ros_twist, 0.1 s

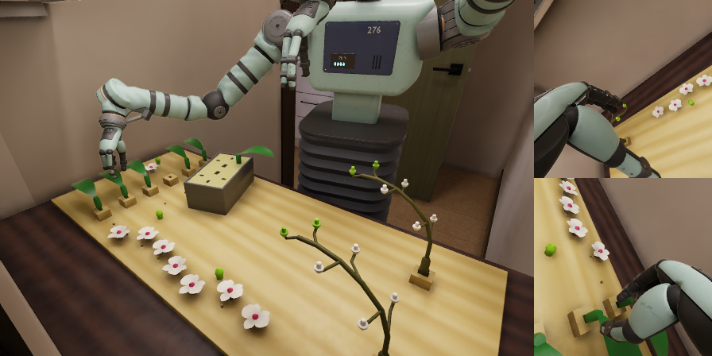R 497 -528 113, 1 3 -100, 95 30 2, 18, tips 12 18 105, 13 60 105, 5 37 62. L 466 -42 377, 0 0 -100, -100 0 0, 81, tips 13 10 103, 18 -89 104, 3 -89 105. Base. Camera 966 129 474, -79 -37 -49, -41 91 -3

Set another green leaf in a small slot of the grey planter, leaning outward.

right_twist: {linear: {x: 0.013, y: 0.011, z: -0.036}, angular: {x: 0.05, y: -0.04, z: 0.26}}
right_gripper: {position: 0.017}
right_thumb: {thumb_x: 0.000, thumb_y: 0.000, thumb_z: 0.000}
right_index: {index_x: 0.000, index_y: 0.000, index_z: 0.000}
right_middle: {middle_x: 0.000, middle_y: 0.000, middle_z: 0.000}
left_twist: {linear: {x: 0.000, y: 0.000, z: 0.000}, angular: {x: 0.00, y: 0.00, z: 0.00}}
left_gripper: {position: 0.081}
left_thumb: {thumb_x: 0.000, thumb_y: 0.000, thumb_z: 0.000}
left_index: {index_x: 0.000, index_y: 0.000, index_z: 0.000}
left_middle: {middle_x: 0.000, middle_y: 0.000, middle_z: 0.000}
cmd_vel: {linear: {x: 0.000, y: 0.000}, angular: {z: 0.00}}
